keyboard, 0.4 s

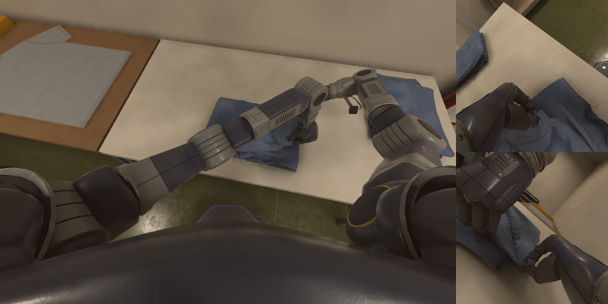R 283 593 456, -38 93 3, -92 -38 7, 0, tips 16 38 124, 22 53 126, 9 52 127, -12 47 122, -28 49 109. L 249 590 306, -33 94 9, -91 -34 24, 0, tips 15 -39 124, 21 -49 125, 6 -49 127, -13 -47 121, -27 -49 110. Base. Head 0 66. Camera 1458, 0 91 40, 100 0 0

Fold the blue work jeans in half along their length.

R> d1 f13 z21 thumb -5 -53 20 index 2 41 10 middle -1 33 7 ring -1 27 2 little -1 25 1 L> d3 f5 s1 z12 thumb -5 50 20 index 3 -41 12 middle 0 -31 6 ring -1 -23 1 little -2 -22 0
